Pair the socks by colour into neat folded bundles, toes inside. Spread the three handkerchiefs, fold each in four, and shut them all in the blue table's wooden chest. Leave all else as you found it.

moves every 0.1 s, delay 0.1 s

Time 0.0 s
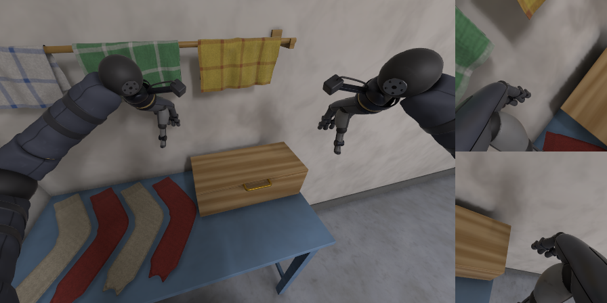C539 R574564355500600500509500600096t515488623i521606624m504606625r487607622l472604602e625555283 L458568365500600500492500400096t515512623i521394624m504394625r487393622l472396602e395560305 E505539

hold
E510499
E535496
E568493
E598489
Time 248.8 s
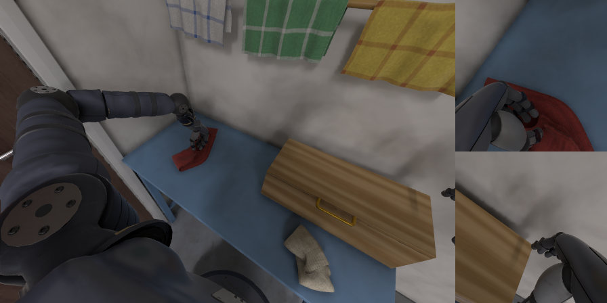C547 R621584290500600500557500582096t515488623i521606624m504606625r487607622l472604602e634560197 L470632384474594478428466440016t515469624i521437625m504438625r487437622l473435609e407550334 E535548

L506496509501497499500
L505492509502496498500
L504489509503494497500
L503488510504493496500
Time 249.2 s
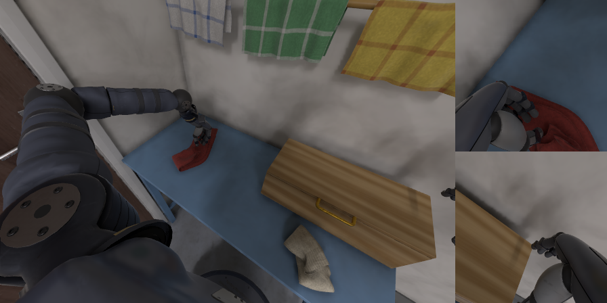C547 R621584290500600500557500582096t515488623i521606624m504606625r487607622l472604602e634560197 L473629388478595479431469434016t515469624i521437625m504438625r487437622l473435609e408550335 E535548

L503488510504493496500
L503489509504493496500
L504492510504493496500
L504495510504492497500
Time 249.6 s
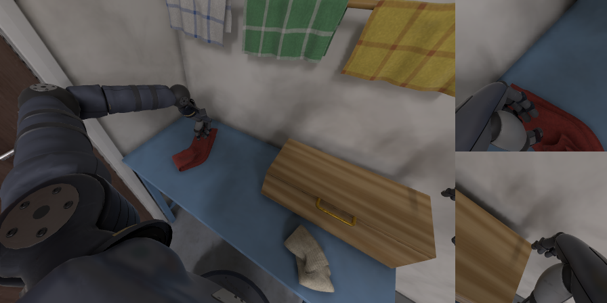C547 R621584290500600500557500582096t515488623i521606624m504606625r487607622l472604602e634560197 L475624393486598483437478425016t515469624i521437625m504438625r487437622l473435609e407549334 E535548

L503497511505492497500
L503498512505492497500
L502498512505491497500
L502498513505490497500
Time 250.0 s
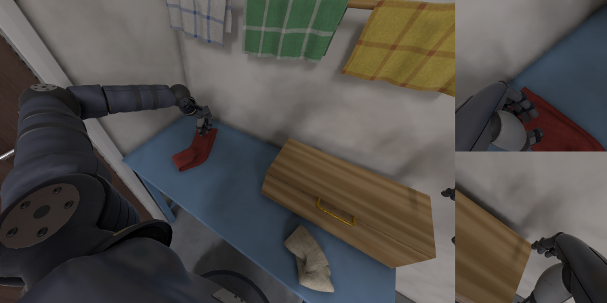C547 R621584290500600500557500582096t515488623i521606624m504606625r487607622l472604602e634560197 L476623399493599488447486416016t515469624i521437625m504438625r487437622l473435609e408550334 E535548

L501498513505490497500
L501499514506489497500
L500500514506489497500
L500500511505491498500
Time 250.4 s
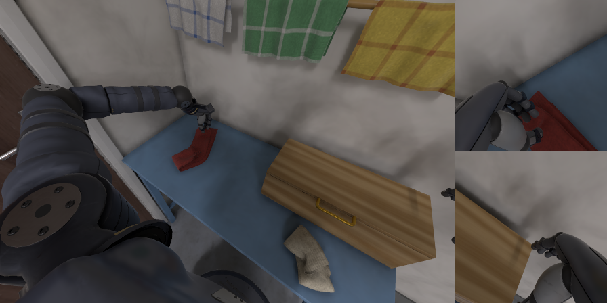C547 R621584290500600500557500582096t515488623i521606624m504606625r487607622l472604602e634560197 L477623405499600496461496408016t515469624i521437625m504438625r487437622l473435609e409550335 E535548

L500499508504493498500
hold
hold
hold
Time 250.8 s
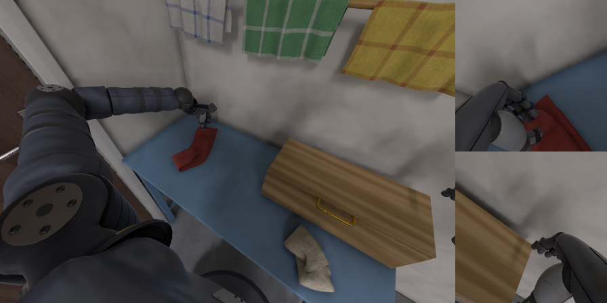C547 R621584290500600500557500582096t515488623i521606624m504606625r487607622l472604602e634560197 L477623407501600500467500406016t515469624i521437625m504438625r487437622l473435609e409550335 E535548

hold
L500501503500497501500t500504500i500496500m500496500r500496500l500496500
L501503507500495501500t500510500i500490500m500490500r500490500l500490500
L503505509500494500500i500491500
L503507511500493500500e512499509
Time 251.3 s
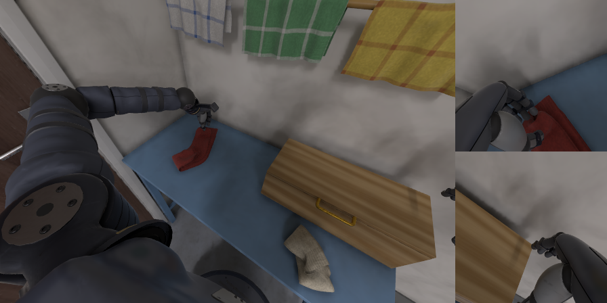C547 R621584290500600500557500582096t515488623i521606624m504606625r487607622l472604602e634560197 L477624409500600500472500404029t515475624i521431626m504431625r487430622l473428609e410551336 E535548

L502508511501493500500
L502509510501494500500
L502511508500495501500
L502511507500496500500
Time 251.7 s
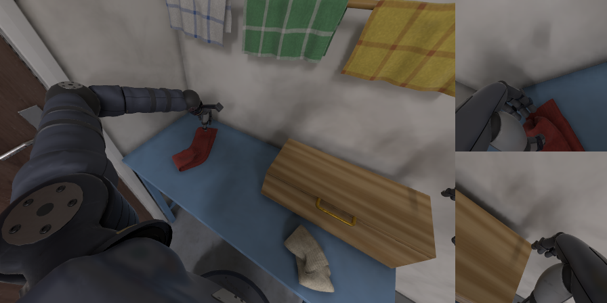C547 R621584290500600500557500582096t515488623i521606624m504606625r487607622l472604602e634560197 L478628414499600500482500402036t515478624i521428626m504428625r487427622l473425609e417552341 E535548

L502509505
L500507504500499500500
L500504502
hold
